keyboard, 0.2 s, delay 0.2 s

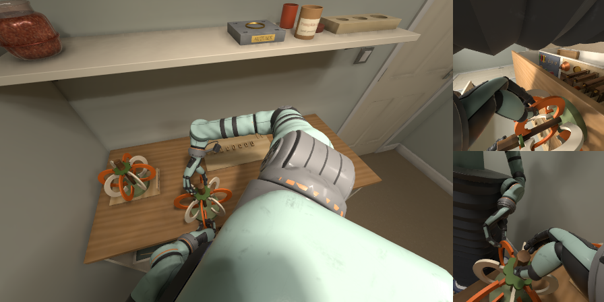R -98 557 306, 33 87 -38, -75 -1 -67, 37, tips 13 14 104, 18 64 106, 4 64 105. L -75 633 198, -15 68 72, -98 -2 -18, 1, tips 12 -30 104, 17 -44 105, 2 -43 105. Base. Head -57 49. Camera 749, 0 76 65, 100 0 0

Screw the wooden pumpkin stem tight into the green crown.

R> d3 f1 x10 thumb -1 6 0 index 0 -6 0 middle 0 -4 0 L> x1
